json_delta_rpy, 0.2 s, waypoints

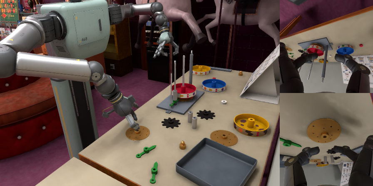R 499 -155 850, 31 38 -87, -68 73 7, 33, tips 0 -26 129, 23 103 129, 0 25 131, -23 102 129. L 362 413 981, 42 -28 -86, 44 90 -7, 41, tips 0 30 129, 23 -103 129, 0 -29 130, -23 -103 129. Base. Camera 1003 -802 1385, -54 73 -43, 82 57 -6

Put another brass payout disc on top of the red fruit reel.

{"right": {"position": {"x": 0.1, "y": -0.1, "z": -8.7}, "rotation": {"roll": 0.0, "pitch": -0.1, "yaw": 0.0}, "grip": 0.27, "thumb": {"thumb_x": 0.0, "thumb_y": -0.5, "thumb_z": 0.0}, "index": {"index_x": 0.0, "index_y": -0.1, "index_z": 0.4}, "middle": {"middle_x": 0.0, "middle_y": 0.3, "middle_z": 0.0}, "ring": {"ring_x": 0.0, "ring_y": 0.3, "ring_z": -0.2}}, "left": {"position": {"x": 0.4, "y": 0.3, "z": -0.1}, "rotation": {"roll": 0.1, "pitch": 0.0, "yaw": -0.5}, "thumb": {"thumb_x": 0.0, "thumb_y": -0.3, "thumb_z": -0.1}, "index": {"index_x": 0.0, "index_y": 0.1, "index_z": 0.1}, "middle": {"middle_x": 0.0, "middle_y": 0.4, "middle_z": -0.2}, "ring": {"ring_x": 0.0, "ring_y": 1.4, "ring_z": 1.3}}, "base": {"forward": 0.0, "left": 0.3, "turn_left": 0.0}}
